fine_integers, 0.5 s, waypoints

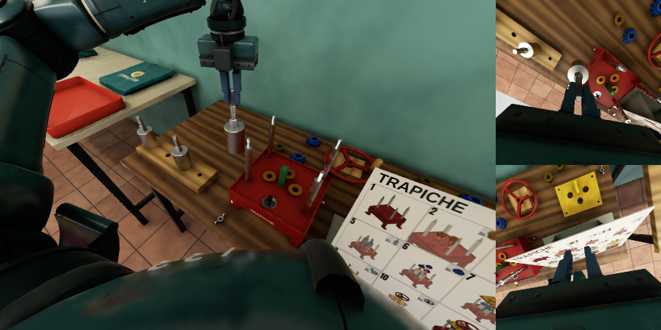R 336 -342 346, 23 -8 -97, -34 -94 0, 24. L 479 198 324, 1 -1 -100, 12 -99 1, 12. Base. Head 20 47. Camera 105 27 535, 64 23 -74, 33 -94 0
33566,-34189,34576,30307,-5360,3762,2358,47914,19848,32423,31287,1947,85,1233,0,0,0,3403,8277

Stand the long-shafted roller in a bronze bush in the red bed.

33450,-34251,34554,30322,-5365,3779,2358,47500,4442,31699,31220,-3461,-24,27,0,-1,0,3403,8277
